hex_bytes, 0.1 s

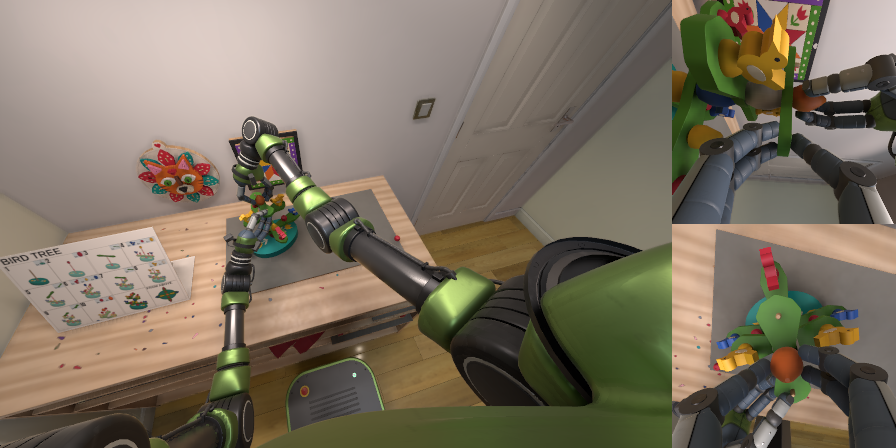R -268 570 537, 0 100 0, 83 0 55, 26, tips 0 -20 144, 12 22 146, -12 24 146. L -244 600 485, 31 -1 95, 0 -100 -1, 7, tips 0 13 145, 12 -11 147, -12 -11 147. Base. Camera 842, 0 80 60, 100 0 0

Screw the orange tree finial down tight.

7FC7FF7FC7FF80070ECE28008008008008008008007EE8028037FA80580080D7F9FFF800800800800800800800800800800800800
